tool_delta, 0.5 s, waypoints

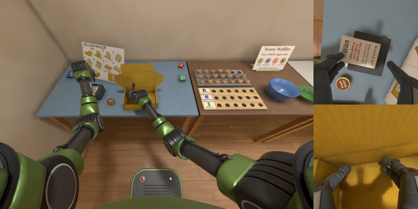R -168 720 607, 2 72 69, 100 0 -2, 76, tips 0 -47 145, 12 46 147, -12 46 146. L -488 638 614, -24 97 -1, -5 0 100, 100, tips 0 59 145, 12 -58 147, -12 -58 147. Base. Camera 1574, 0 82 57, 100 0 0

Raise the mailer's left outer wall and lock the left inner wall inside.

R518465517496500505499t500501500i500500500m500500500 L500500500500500500501t500500500i500500500m500500500 B500500500
